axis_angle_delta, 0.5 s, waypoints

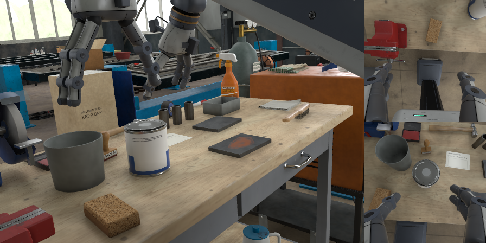R 692 -146 1120, 45 0 -89, 12 -99 6, 99, tips 0 -59 145, 12 57 147, -12 58 147. L 533 107 1172, 0 0 -100, 0 -100 0, 126, tips 0 75 145, 12 -74 147, -12 -74 147. Camera 135 403 1237, 66 -71 -25, -74 -67 -8

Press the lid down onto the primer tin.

done
